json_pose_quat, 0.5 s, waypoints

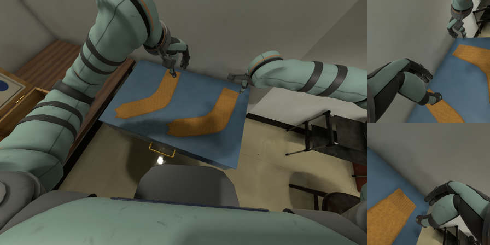R 522 -216 870, 0 0 -100, 93 -36 0, 35, tips 13 17 105, 18 63 106, 3 65 105. L 469 43 1000, 1 0 -100, -82 57 0, 35, tips 13 -17 105, 18 -63 106, 4 -65 105. Base. Head 4 55. Camera 160 4 1287, 40 4 -91, 6 -100 -1
{"right": {"position": [0.522, -0.216, 0.870], "rotation": [0.001, 0.824, 0.566, -0.001], "gripper": 0.035, "thumb": [0.013, 0.017, 0.105], "index": [0.018, 0.063, 0.106], "middle": [0.003, 0.065, 0.105]}, "left": {"position": [0.469, 0.043, 1.000], "rotation": [0.002, -0.464, 0.886, -0.001], "gripper": 0.035, "thumb": [0.013, -0.017, 0.105], "index": [0.018, -0.063, 0.106], "middle": [0.004, -0.065, 0.105]}, "base": [0.000, 0.000, 0.000], "head": [0.066, 0.959]}

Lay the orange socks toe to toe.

{"right": {"position": [0.539, -0.206, 0.854], "rotation": [0.001, 0.830, 0.558, 0.001], "gripper": 0.019, "thumb": [0.013, 0.021, 0.104], "index": [0.018, 0.058, 0.105], "middle": [0.004, 0.059, 0.105]}, "left": {"position": [0.423, 0.051, 0.919], "rotation": [0.002, -0.297, 0.955, 0.001], "gripper": 0.006, "thumb": [0.013, -0.029, 0.102], "index": [0.018, -0.052, 0.104], "middle": [0.004, -0.057, 0.104]}}
